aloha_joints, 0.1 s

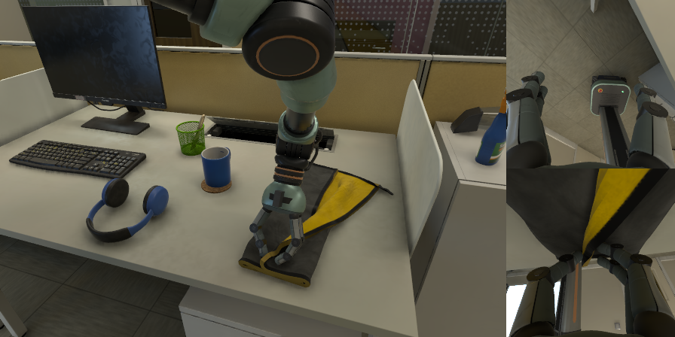R joints -44 65 69 99 -69 107, 89 -564 785, -31 39 -86, -80 -61 1, 20, tips 0 -20 145, 12 17 146, -12 17 146. L joints 25 0 81 0 -106 90, 545 237 892, 0 0 -100, 0 -100 0, 126, tips 0 75 145, 12 -74 147, -12 -74 147. Torso joints 797. Camera -318 -329 1272, 77 -37 -52, -45 -89 -3
[0.435, 0.000, 1.419, -0.002, -1.854, 1.570, 1.00, 0.000, 0.075, 0.145, 0.012, -0.074, 0.147, -0.012, -0.074, 0.147, -0.774, 1.139, 1.212, 1.722, -1.209, 1.860, 0.16, 0.000, -0.020, 0.145, 0.012, 0.017, 0.146, -0.012, 0.017, 0.146, 0.797]

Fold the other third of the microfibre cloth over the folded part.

[0.434, 0.000, 1.419, -0.002, -1.854, 1.570, 1.00, 0.000, 0.075, 0.145, 0.012, -0.074, 0.147, -0.012, -0.074, 0.147, -0.773, 1.139, 1.211, 1.721, -1.209, 1.860, 0.24, 0.000, -0.025, 0.146, 0.012, 0.024, 0.146, -0.012, 0.023, 0.147, 0.797]
